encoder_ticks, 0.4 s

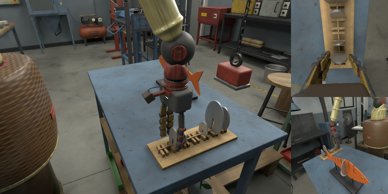R joints 22 35 37 82 0 27 -30, 570 -214 62, 0 0 -100, 14 -99 0, 59. Torso joints 387. Base. Camera 375 -613 459, 23 84 -50, 96 -29 -3
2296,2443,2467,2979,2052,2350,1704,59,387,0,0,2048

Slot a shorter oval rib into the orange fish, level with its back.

2296,2443,2467,2979,2052,2351,1704,37,387,0,0,2048
